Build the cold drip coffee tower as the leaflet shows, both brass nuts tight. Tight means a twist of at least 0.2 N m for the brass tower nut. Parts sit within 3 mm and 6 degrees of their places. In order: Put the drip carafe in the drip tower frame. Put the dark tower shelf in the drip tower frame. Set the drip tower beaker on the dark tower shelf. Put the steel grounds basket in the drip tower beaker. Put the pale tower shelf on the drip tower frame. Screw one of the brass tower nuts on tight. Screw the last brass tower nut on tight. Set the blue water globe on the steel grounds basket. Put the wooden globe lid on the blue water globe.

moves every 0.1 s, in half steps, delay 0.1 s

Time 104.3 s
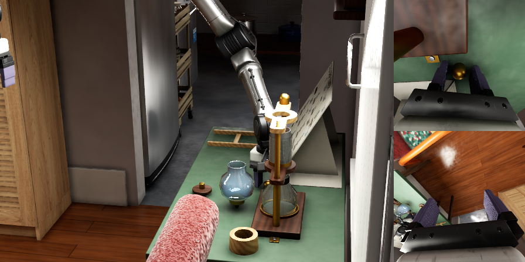C521 R367619648500600500410500544094e319580714 L545710674500600500410500544046e525619740

hold
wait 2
L500500500500500500467
hold
hold
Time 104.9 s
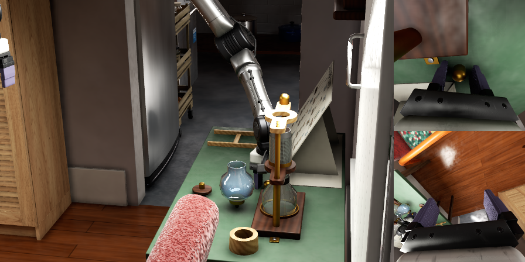C521 R367619648500600500410500544094e319580714 L545711674500600500410500544046e525619739

hold
hold
hold
hold
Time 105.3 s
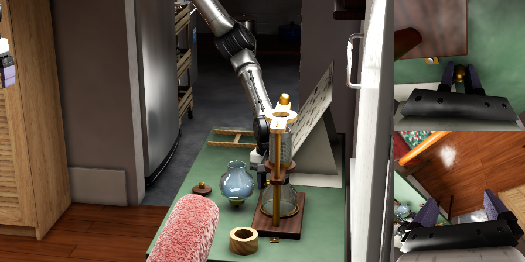C521 R367619648500600500410500544094e319580714 L545711674500600500410500544025e525619739

hold
L500494500
L500484500
L501468499500498500500
L500448500500494500500
